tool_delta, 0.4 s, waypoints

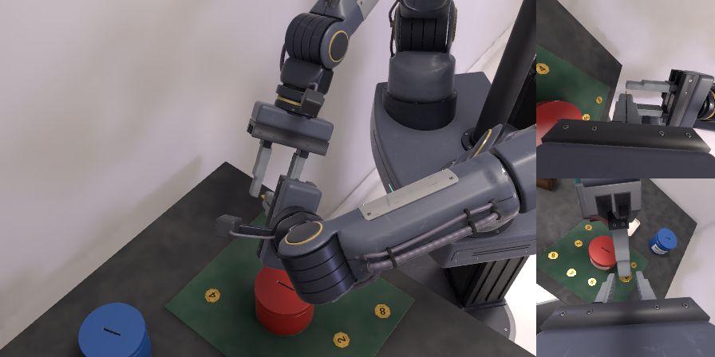R 5 644 539, -28 76 -58, -94 -35 0, 36. L 7 642 518, -21 55 81, 28 -76 58, 1. Camera 819, 0 75 66, 100 0 0

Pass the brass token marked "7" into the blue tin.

R497501478500499500523 L508495479500500500499
